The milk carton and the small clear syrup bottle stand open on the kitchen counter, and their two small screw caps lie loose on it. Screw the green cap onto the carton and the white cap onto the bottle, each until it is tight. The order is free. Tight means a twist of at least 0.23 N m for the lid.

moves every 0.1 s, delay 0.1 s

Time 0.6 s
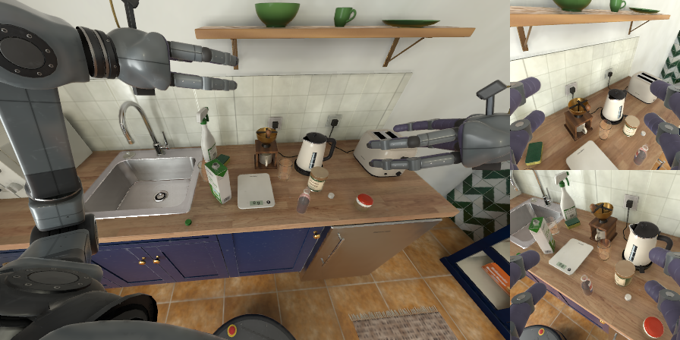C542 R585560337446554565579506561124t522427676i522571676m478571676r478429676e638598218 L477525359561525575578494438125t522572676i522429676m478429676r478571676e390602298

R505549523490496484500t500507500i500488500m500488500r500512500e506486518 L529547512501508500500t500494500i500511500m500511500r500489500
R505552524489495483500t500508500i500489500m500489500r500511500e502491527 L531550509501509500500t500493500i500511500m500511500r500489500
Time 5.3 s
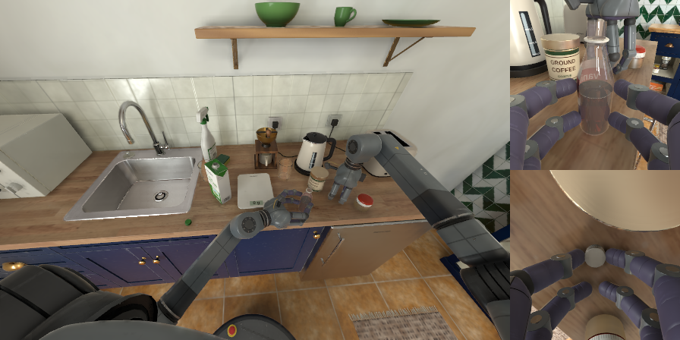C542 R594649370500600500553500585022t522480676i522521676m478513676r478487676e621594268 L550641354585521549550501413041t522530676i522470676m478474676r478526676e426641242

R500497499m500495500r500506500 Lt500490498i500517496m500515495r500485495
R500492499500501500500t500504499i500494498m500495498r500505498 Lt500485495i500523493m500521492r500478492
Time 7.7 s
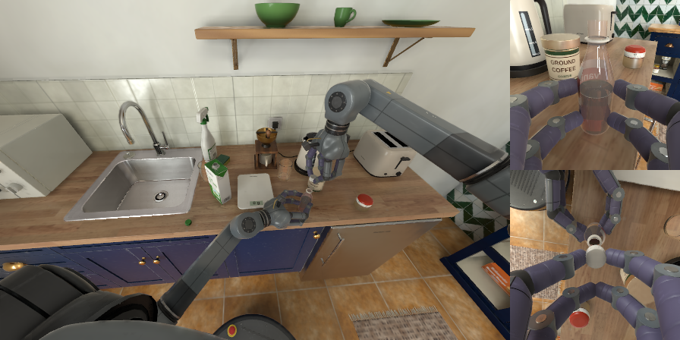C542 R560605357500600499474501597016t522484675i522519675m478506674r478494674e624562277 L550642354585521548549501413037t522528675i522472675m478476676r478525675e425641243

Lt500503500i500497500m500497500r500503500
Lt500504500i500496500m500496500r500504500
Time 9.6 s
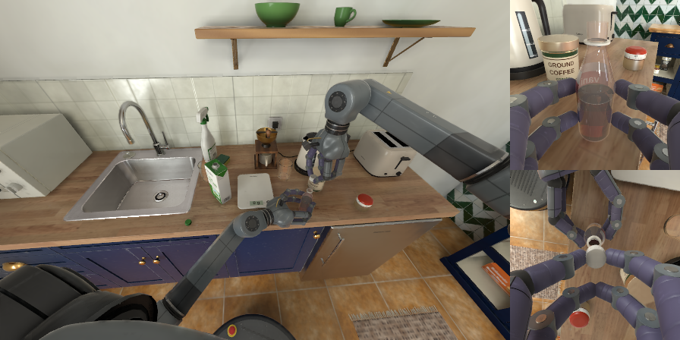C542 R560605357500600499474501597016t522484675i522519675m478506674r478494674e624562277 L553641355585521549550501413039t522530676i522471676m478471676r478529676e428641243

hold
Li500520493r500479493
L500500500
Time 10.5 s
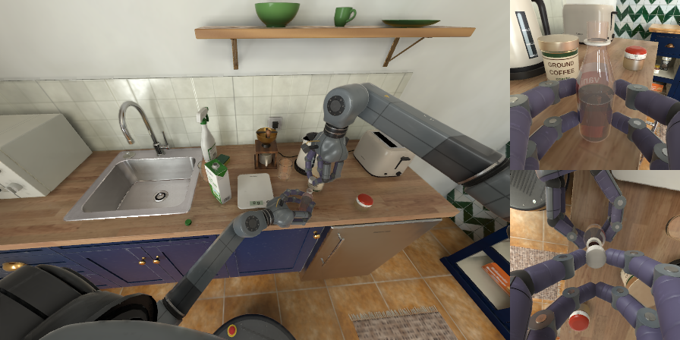C542 R559608357500600499474501597016t522484675i522519675m478506674r478494674e624563276 L553641355585521549550501413036t522528675i522473676m478473675r478528675e428641243

R500514499
R500511499
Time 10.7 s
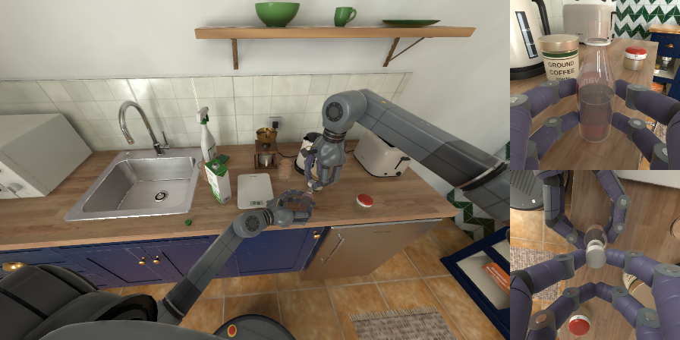C542 R559612357500600499474501597016t522484675i522519675m478506674r478494674e625565276 L553641355585521549550501413036t522528676i522473676m478473675r478528675e428641243

R500508499
R500505500
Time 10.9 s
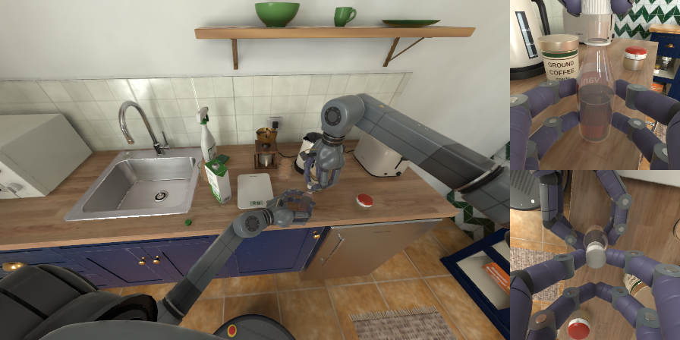C542 R559615357500600499474501597016t522484675i522519675m478506674r478494674e625566275 L553641355585521549550501413036t522528675i522473676m478473675r478528675e428641243

R500503500
R500503500
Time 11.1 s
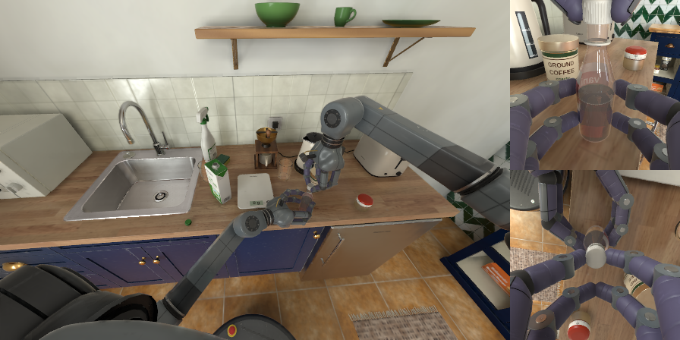C542 R559616357500600499474501597016t522484675i522519675m478506674r478494674e625566275 L553641355585521549550501413036t522528675i522473676m478473675r478528675e428641243

hold
hold
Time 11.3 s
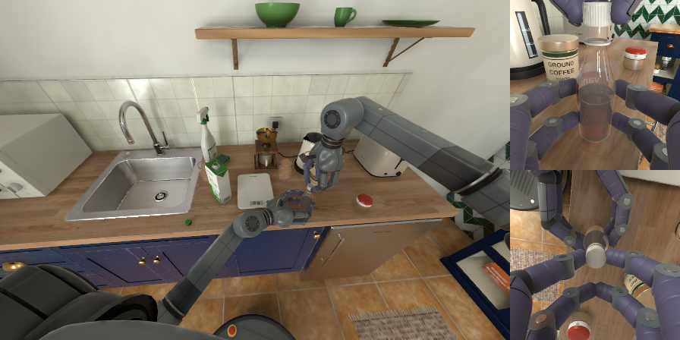C542 R559616357500600499474501597016t522484675i522519675m478506674r478494674e625566275 L553641355585521549550501413036t522528675i522473676m478473675r478528675e428641243

hold
hold
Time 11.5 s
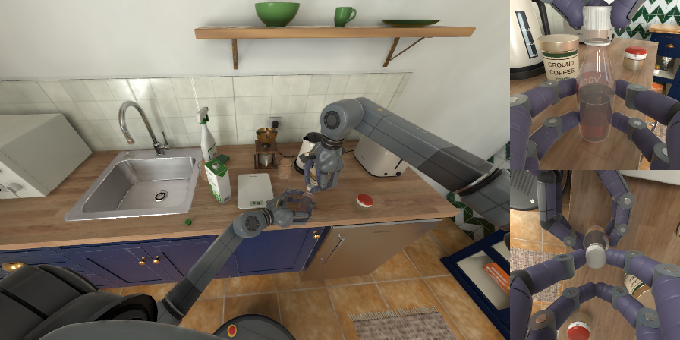C542 R559617356500600499474501597016t522484675i522519675m478506674r478494674e625566275 L553641355585521549550500413036t522528675i522473676m478473675r478528675e428641243

hold
R500501500
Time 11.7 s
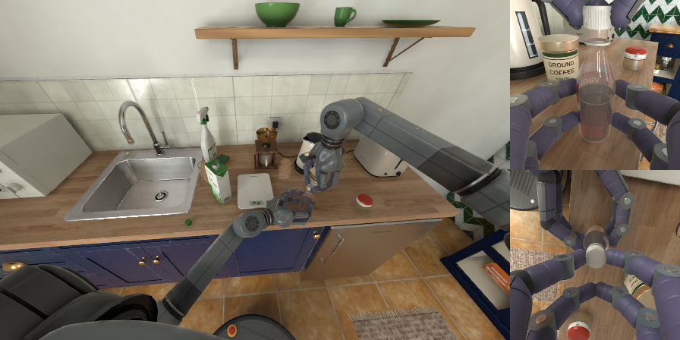C542 R559616357500600499474501597016t522484675i522519675m478506674r478494674e625566275 L553641355585521549550501413036t522528675i522473676m478473675r478528675e428641243

R500503500500501500500
R500502499500507500500
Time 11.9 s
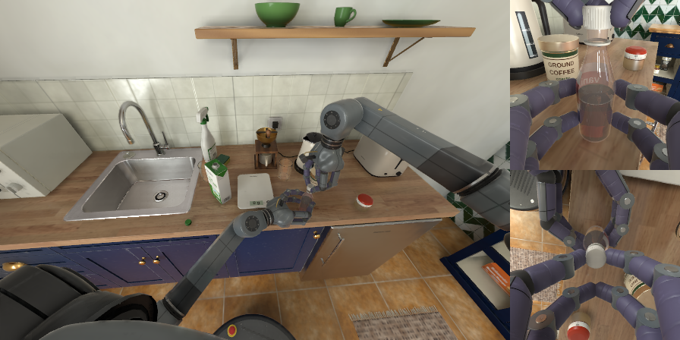C542 R559617357500600499474501597016t522484675i522519675m478506674r478494674e625566275 L553641355585521549550501413036t522528675i522473676m478473675r478528675e428641243

R500501497500515500500
R500499495500527500500
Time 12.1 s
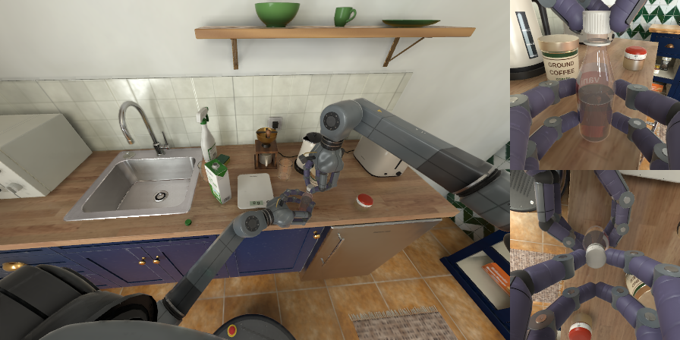C542 R559617356500600499478501598016t522484675i522519675m478506674r478494674e625567275 L553641355585521549550500413036t522528675i522473676m478473675r478528675e428641243

R499499493500538500500
R497500492500544501500
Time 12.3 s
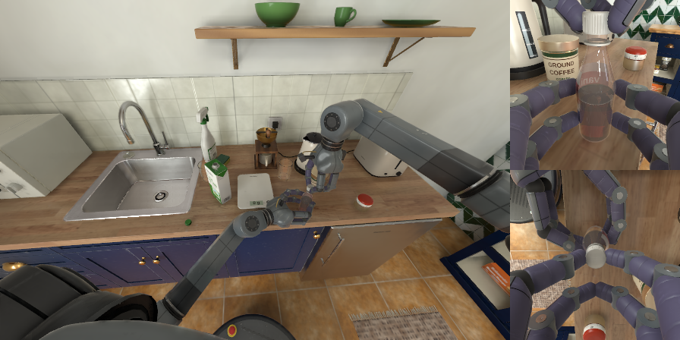C542 R560617355500600499497501600016t522484675i522519675m478506674r478494674e625567274 L553641355585521549550500413036t522528675i522473676m478473675r478528675e428641243

R496500492500546501500
R495500493500547500500t500529485i500455473
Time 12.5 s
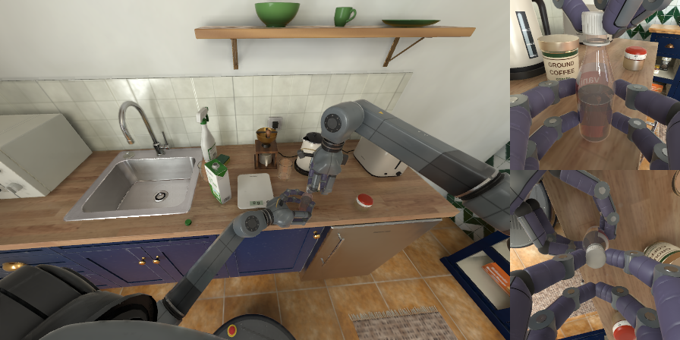C542 R559617354500600500530500595016t522484675i522519675m478506674r478494674e626568273 L553641355585521549550500413036t522528675i522473676m478473675r478528675e428641243

R494499494500547500500
R493499495500547501500
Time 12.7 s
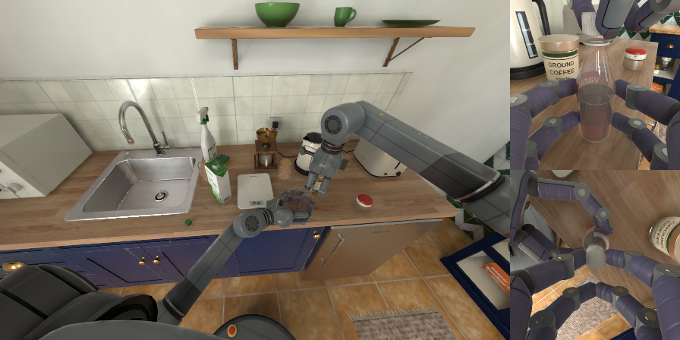C542 R558618353499600500554500584016t522484675i522519675m478506674r478494674e626569273 L553641355585521549550500413036t522528675i522473676m478473675r478528675e428641243

R492500496500547501500
R492500498500547500500
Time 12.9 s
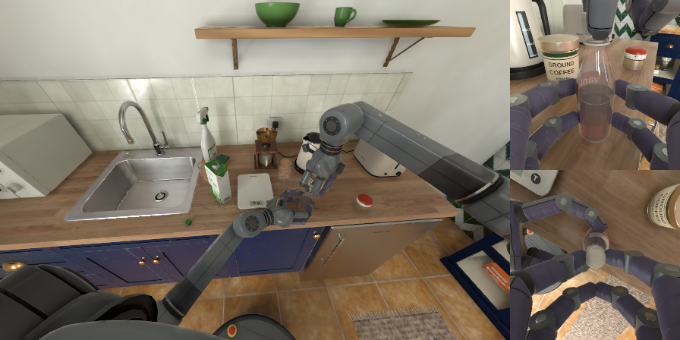C542 R557618351499600500585501553016t522483675i522519675m478506674r478494674e626570273 L553641355585521549550500413036t522528675i522473676m478473675r478528675e428641243

R491499499500548500500
R491499501500549501500
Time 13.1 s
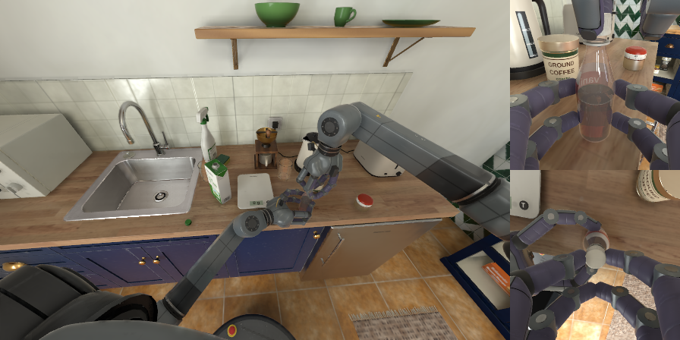C542 R555618351499600500598501520016t522484675i522519675m478506674r478494674e626570273 L553641355585521549550500413036t522528675i522473676m478473675r478528675e428641243

R491500503500549501500
R492500504500549500500
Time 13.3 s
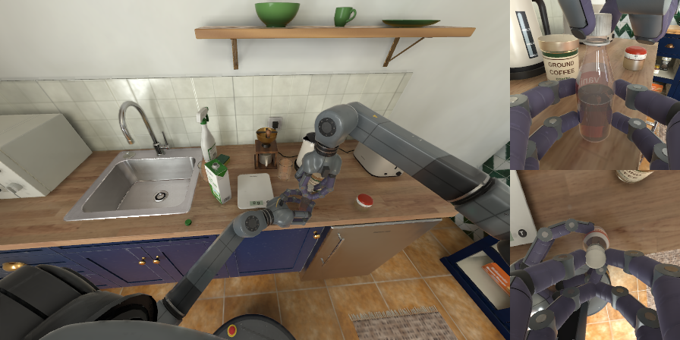C542 R553618351499600501598501483016t522483675i522519675m478506674r478494674e625571274 L553641355585521549550500413036t522528675i522473676m478473675r478528675e428641243

R493499505500549500500
R494499507500549500500
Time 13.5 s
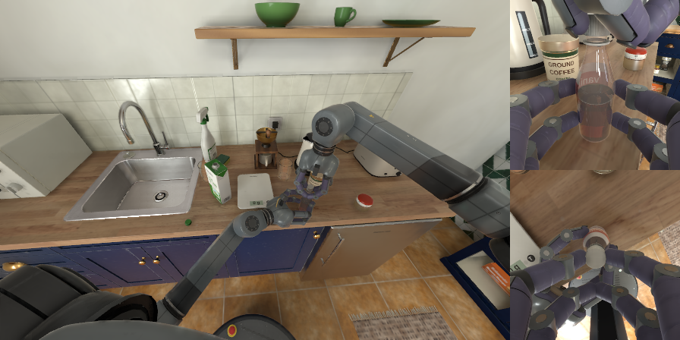C542 R551618351499600501585501448016t522483675i522519675m478506674r478494674e623572276 L553641355585521549550500413036t522528675i522473676m478473675r478528675e428641243

R495500508500549500500
R497500509501549500500
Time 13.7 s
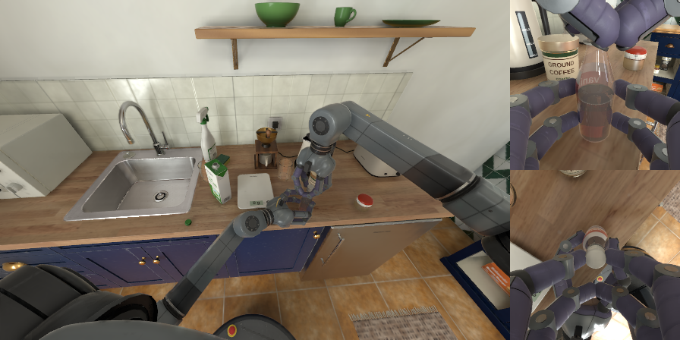C542 R550618353500600500561501421016t522484675i522519675m478506674r478494674e622573277 L553641355585521549550500413036t522528675i522473676m478473675r478528675e428641243

R499499509501549500500
R501499509500549500500
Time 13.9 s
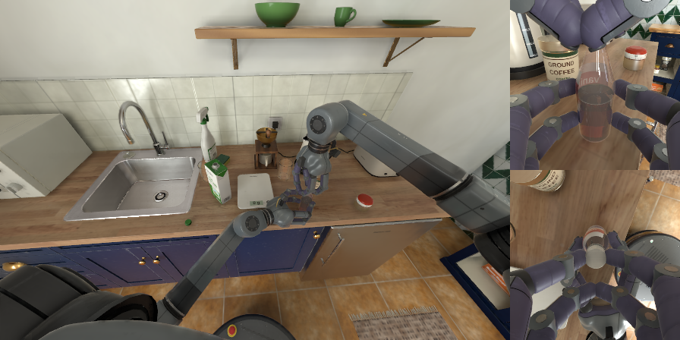C542 R549618355500600501528501404016t522484675i522519675m478506674r478494674e620574278 L553641355585521549550500413036t522528675i522473676m478473675r478528675e428641243

R502500508500549500500
R503500508501549500500
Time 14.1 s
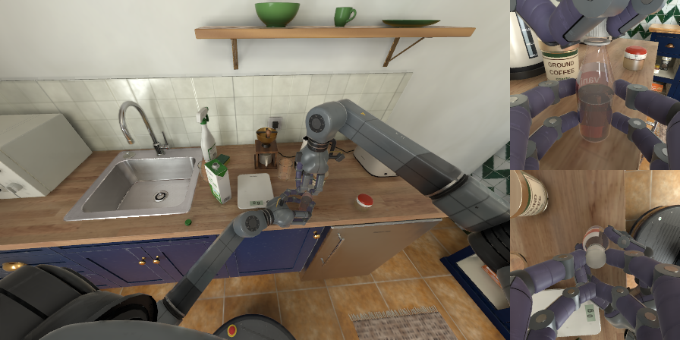C542 R549618357500600501491501400016t522483675i522519675m478506674r478494674e619574279 L553641355585521549550500413036t522528675i522473676m478473675r478528675e428641243

R505499507501549500500
R506499506500547500500e500497501
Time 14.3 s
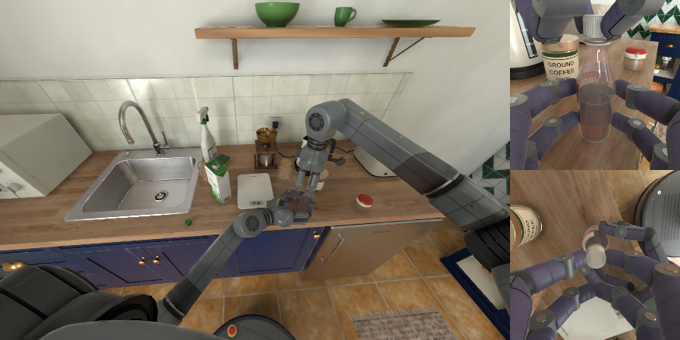C542 R550618358500600501455501411016t522483675i522519675m478506674r478494674e618575280 L553641355585521549550501413036t522528675i522473676m478473675r478528675e428641243

R506500505500543500500e502491501
R506500503500537500500
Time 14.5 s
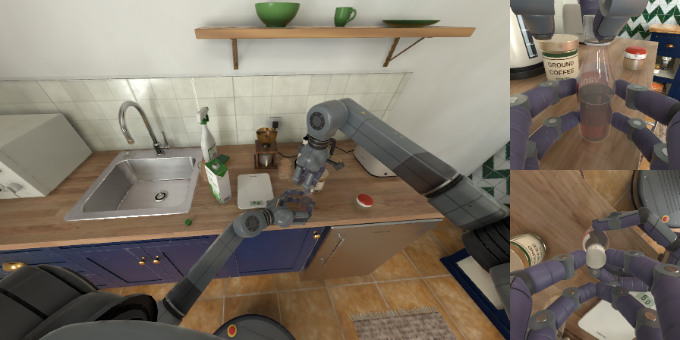C542 R551618360500600501426501432016t522483675i522519675m478506674r478494674e618575280 L553641355585521549550501413036t522528675i522473676m478473675r478528675e428641243

R506499502500531500500
R505499501500527500500
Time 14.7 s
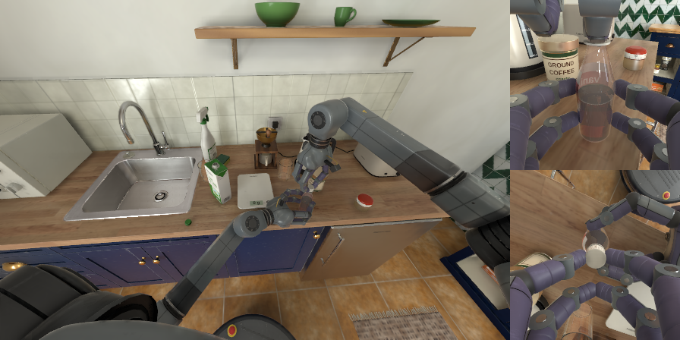C542 R552618361500600501410501456016t522483675i522519675m478506674r478494674e618574280 L553641355585521549550501413036t522528675i522473676m478473675r478528675e428641243

R504499500500525500500
R504499500500523500500
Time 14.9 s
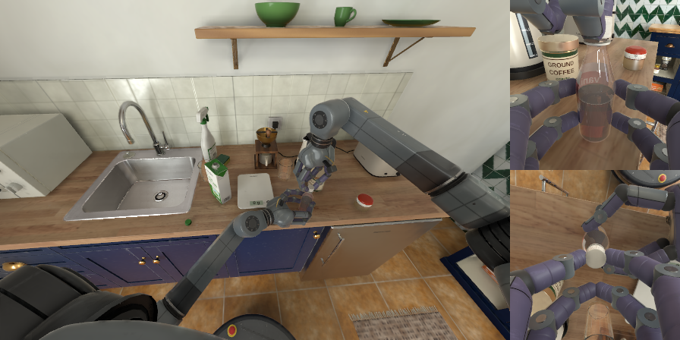C542 R553618361500600501403500476016t522483675i522519675m478506674r478494674e618574280 L553641355585521549550501413036t522528675i522473676m478473675r478528675e428641243

R504499500500523500500
R504500499500522500500
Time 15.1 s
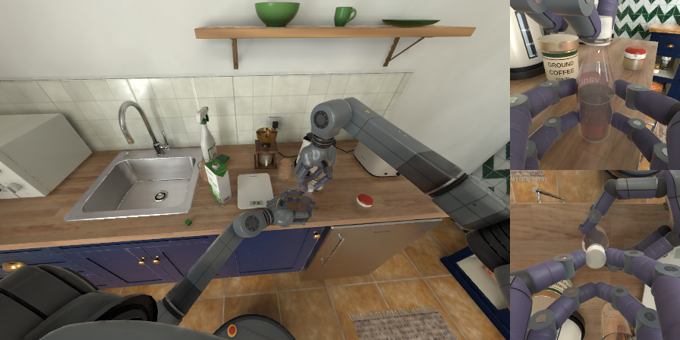C542 R554618361500600501401500489016t521483675i522519675m478506674r478494674e618575279 L553641355585521549550501413036t522528675i522473676m478472676r478528675e428641244

R504500499500521500500
R503499499500517500500
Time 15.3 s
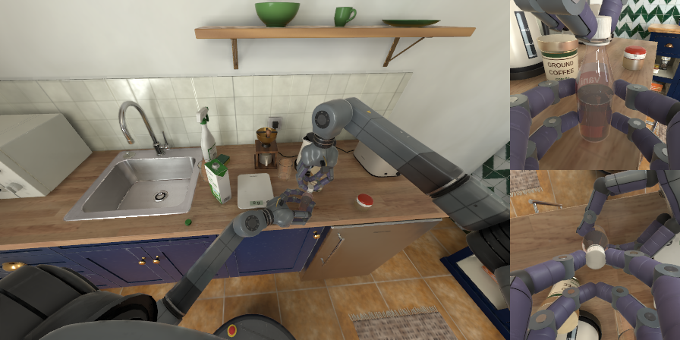C542 R555618361500600501401500510016t521483675i522519675m478506674r478494674e619575279 L553641355585521548549501413036t522528675i522473676m478472676r478528675e428641244

R502499499500512500500
R501499499499507500500
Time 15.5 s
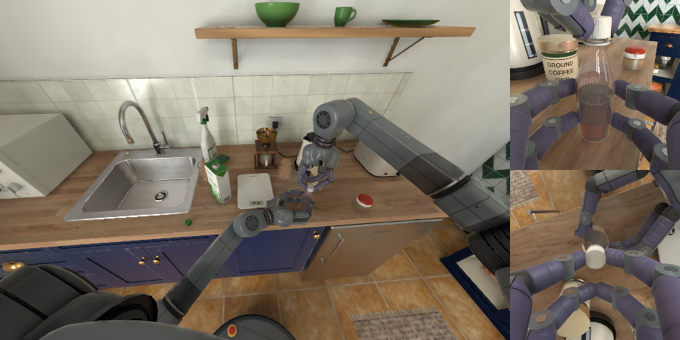C542 R556618361500600501402500521016t520483675i522519675m478506674r478494674e619576279 L553641355585521548549501413036t522528675i522473676m478472676r478527675e428641244

hold
R500499500500501500500 Li500521492m500522493r500482495
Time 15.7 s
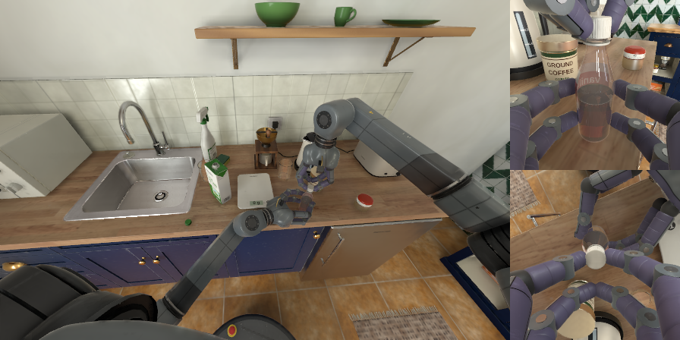C542 R556618361500600500404500528016t520484675i522519675m478506674r478494674e619576279 L553641355585521548549501413036t522528675i522473676m478472676r478527674e428641244

hold
Ri499455473 Li500521493
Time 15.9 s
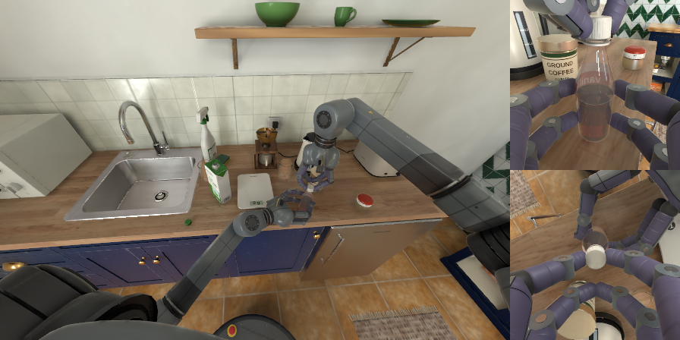C542 R556618361500600500404500528016t520484675i522519675m478506674r478494674e619576279 L553641355585521548549501413036t522527675i522472676m478472676r478527674e428641244

Ri498455473 Lt500493499i500515495m500516496r500488498
Ri498455473 Lt500510504i500494503m500494503r500509505
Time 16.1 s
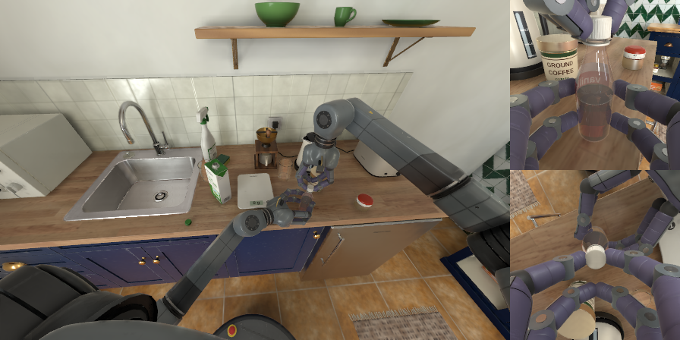C542 R556618361500600500404500528016t520484675i522519675m478506674r478494674e619576279 L553641355585521548549501413036t522527675i522473676m478472676r478527674e428641244

Rt503529485i498455473 Lt500538506i500470504m500469505r500531506
Ri498455473 Lt500551502i500449502m500452503r500553502
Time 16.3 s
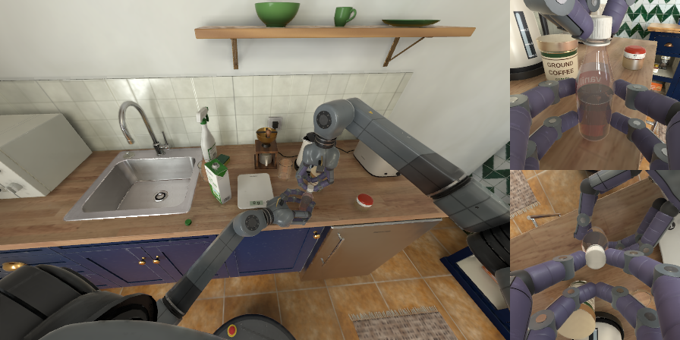C542 R556618361500600500404500528016t520483675i522519675m478506674r478494674e619576279 L553641355585521548549501413039t522530676i522472677m478472677r478528676e428641244

Rt501530485i498455473 Lt500543497i500449497m500455498r500550497
Rm500461472 Lt500523496i500467495m500469495r500532495
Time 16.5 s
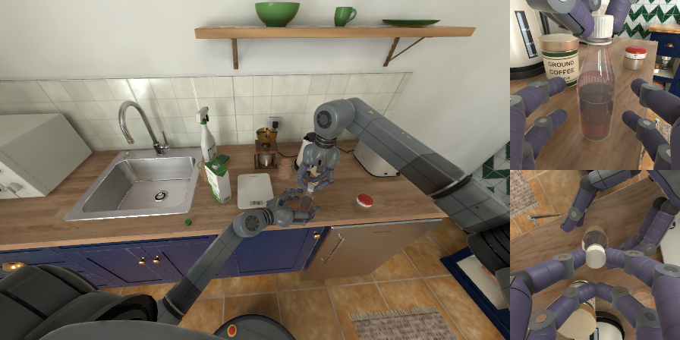C542 R556618361500600500404500529017t522483675i522519675m478506674r478494674e619576279 L553641355585521548549501413077t522552681i522456680m478455681r478546681e428641244

Rr500538473 Lt500509497m500483495
Rm500462472r500537472 Lt500505498
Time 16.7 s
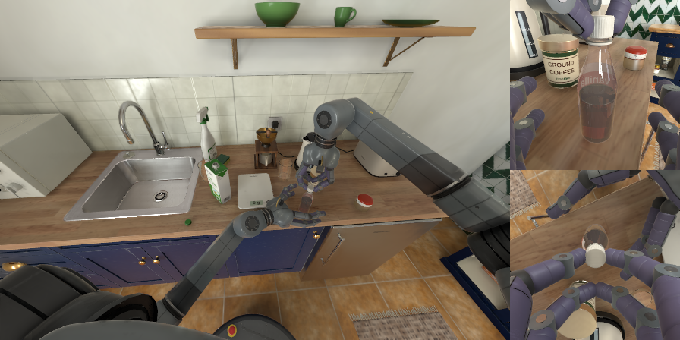C542 R556618361500600500404500529016t523483675i522519675m478506674r478494674e619576279 L553641355585521549550501413146t522583678i522418678m478422679r478583678e428641243

Rm500463472 Lt500504499m500496499
Rm500463473r500537473
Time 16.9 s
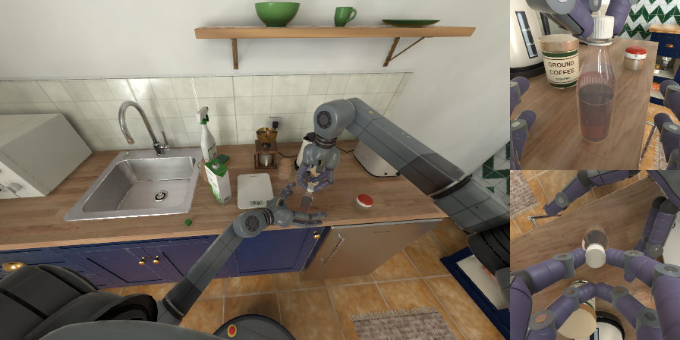C542 R556618361500600500404500529016t523483675i522519675m478506674r478494674e619576279 L553641355585521549550501413151t522586677i522413676m478414676r478587676e428641243

Rt500519492i500471486m500476486r500524486 L499499499t500488500i500506500m500507500r500494500
R500500500500501500500t500503499i500494499m500497499r500503499 L496498497i500511500m500512500r500488500
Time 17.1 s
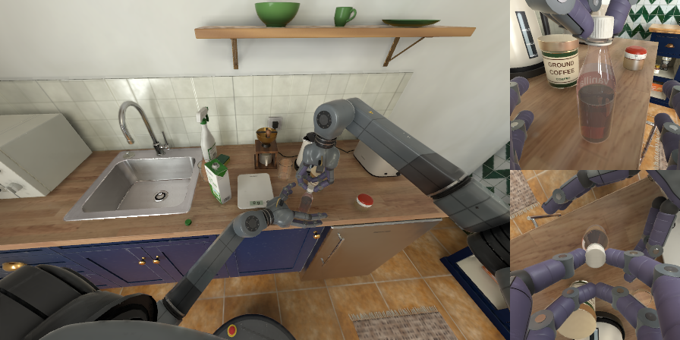C542 R556618361500600500404500529016t523483675i522519675m478506673r478494673e619576279 L553641355585521549550501413151t522589676i522413676m478412676r478587676e428641243

Rt500499500i500501500m500502501r500498501 L491497495t500489499i500511499m500511499
Rt500498499i500502500m500503500r500497500 L486495492t500494499i500510499m500511499r500490499
